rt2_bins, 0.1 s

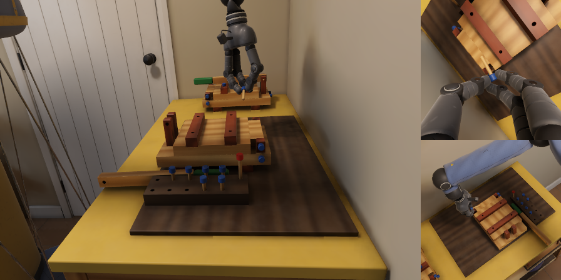R 840 -160 194, 7 -21 -98, -53 82 -21, 0, tips 0 -11 175, 15 17 178, -15 0 174. Base. Camera 606 -980 394, 12 91 -40, 98 -17 -8

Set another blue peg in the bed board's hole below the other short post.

0 133 136 129 120 131 131 255 128 128 128 128 128 128 128 128 128 128 128 128
